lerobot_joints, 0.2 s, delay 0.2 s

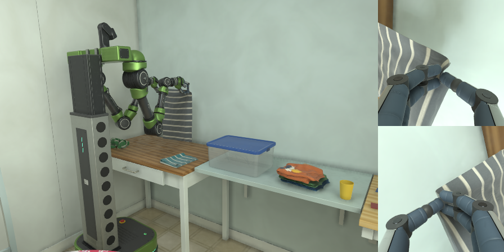R joints -15 21 135 -29 -64 -156, 636 -155 1245, 82 -1 -57, -55 28 -79, 0, tips 0 -5 141, 12 6 144, -12 7 145. L joints -18 22 134 -28 -63 -159, 640 124 1246, 82 -1 -58, 57 20 80, 0, tips 0 7 141, 12 -8 144, -12 -8 144. Torso joints 618. Base. Camera -984 -1546 1400, 74 64 -20, 65 -76 -2
{"right_j1.pos": -14.9, "right_j2.pos": 20.6, "right_j3.pos": 135.2, "right_j4.pos": -28.8, "right_j5.pos": -64.4, "right_j6.pos": -155.7, "right_grip.pos": 0, "right_thumb_x.pos": 0.0, "right_thumb_y.pos": -4.6, "right_thumb_z.pos": 140.9, "right_index_x.pos": 11.5, "right_index_y.pos": 6.3, "right_index_z.pos": 144.4, "right_middle_x.pos": -11.5, "right_middle_y.pos": 6.6, "right_middle_z.pos": 144.5, "left_j1.pos": -17.9, "left_j2.pos": 21.6, "left_j3.pos": 133.6, "left_j4.pos": -27.7, "left_j5.pos": -63.4, "left_j6.pos": -158.9, "left_grip.pos": 0, "left_thumb_x.pos": 0.0, "left_thumb_y.pos": 7.3, "left_thumb_z.pos": 141.4, "left_index_x.pos": 11.5, "left_index_y.pos": -7.8, "left_index_z.pos": 144.3, "left_middle_x.pos": -11.5, "left_middle_y.pos": -7.6, "left_middle_z.pos": 144.2, "t1.pos": 617.6, "forward.pos": 0.0, "left.pos": 0.0, "turn_left.pos": 0.0}

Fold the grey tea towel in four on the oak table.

{"right_j1.pos": -14.9, "right_j2.pos": 20.6, "right_j3.pos": 135.2, "right_j4.pos": -28.8, "right_j5.pos": -64.4, "right_j6.pos": -155.7, "right_grip.pos": 0, "right_thumb_x.pos": 0.0, "right_thumb_y.pos": 10.3, "right_thumb_z.pos": 132.7, "right_index_x.pos": 11.5, "right_index_y.pos": -7.6, "right_index_z.pos": 137.1, "right_middle_x.pos": -11.5, "right_middle_y.pos": -8.4, "right_middle_z.pos": 137.4, "left_j1.pos": -17.9, "left_j2.pos": 21.6, "left_j3.pos": 133.6, "left_j4.pos": -27.7, "left_j5.pos": -63.4, "left_j6.pos": -158.9, "left_grip.pos": 0, "left_thumb_x.pos": 0.0, "left_thumb_y.pos": -9.6, "left_thumb_z.pos": 132.3, "left_index_x.pos": 11.5, "left_index_y.pos": 5.9, "left_index_z.pos": 138.0, "left_middle_x.pos": -11.5, "left_middle_y.pos": 6.7, "left_middle_z.pos": 137.3, "t1.pos": 617.6, "forward.pos": 0.0, "left.pos": 0.0, "turn_left.pos": 0.0}
